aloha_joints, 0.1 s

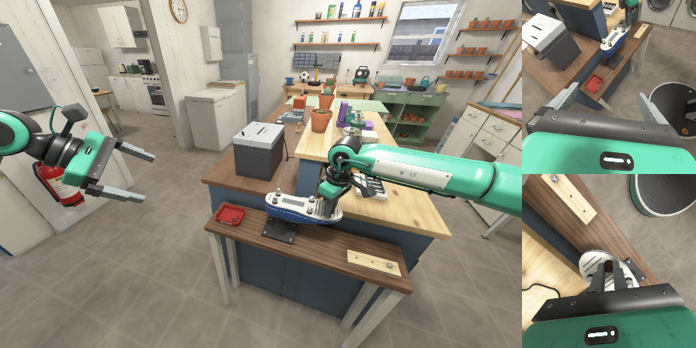R joints 98 37 -96 99 -84 88 -164, 593 -159 190, 0 0 -100, -72 70 0, 15. L joints 35 86 -8 124 118 -67 137, 470 324 373, 41 -64 -65, -91 -26 -32, 110. Torso joints 589. Base. Camera 143 11 619, 83 9 -55, 11 -99 0
[0.617, 1.493, -0.142, 2.162, 2.064, -1.173, 2.386, 1.00, 1.710, 0.649, -1.677, 1.736, -1.466, 1.535, -2.863, 0.14, 0.589, 0.000, 0.000, 0.000]

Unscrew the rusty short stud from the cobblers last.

[0.618, 1.492, -0.142, 2.162, 2.064, -1.174, 2.386, 1.00, 1.711, 0.648, -1.678, 1.735, -1.465, 1.536, -2.855, 0.23, 0.589, 0.000, 0.000, 0.000]
